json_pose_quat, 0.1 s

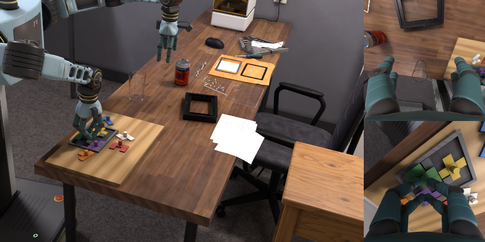R 374 -119 800, -1 2 -100, 67 74 0, 7, tips 19 -12 131, 19 11 131, -19 7 130, -19 -5 130. L 561 247 990, 0 0 -100, 0 -100 0, 112, tips 19 66 131, 19 -66 131, -19 -66 131, -19 66 131. Base. Camera 839 -1372 1659, -10 85 -51, 98 17 9
{"right": {"position": [0.374, -0.119, 0.800], "rotation": [0.008, -0.360, -0.933, -0.005], "gripper": 0.007, "thumb": [0.019, -0.012, 0.131], "index": [0.019, 0.011, 0.131], "middle": [-0.019, 0.007, 0.130], "ring": [-0.019, -0.005, 0.130]}, "left": {"position": [0.561, 0.247, 0.990], "rotation": [0.000, -1.000, 0.000, 0.001], "gripper": 0.112, "thumb": [0.019, 0.066, 0.131], "index": [0.019, -0.066, 0.131], "middle": [-0.019, -0.066, 0.131], "ring": [-0.019, 0.066, 0.131]}, "base": [0.000, 0.000, 0.000]}

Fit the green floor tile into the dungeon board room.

{"right": {"position": [0.375, -0.119, 0.796], "gripper": 0.000, "thumb": [0.019, -0.004, 0.127], "index": [0.019, -0.002, 0.125], "middle": [-0.019, -0.004, 0.125], "ring": [-0.019, 0.006, 0.125]}}
